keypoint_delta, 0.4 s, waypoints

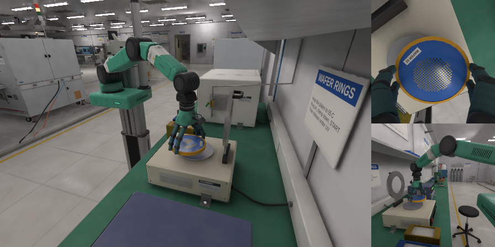R 1 374 641, 0 100 0, -72 0 -69, 126, tips 18 -79 143, 18 77 144, -18 77 145, -18 -79 144. Camera 554, -1 41 91, 100 2 0

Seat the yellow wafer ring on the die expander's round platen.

R535517526486501506512501494t499518506i501467508m501467507r501538508
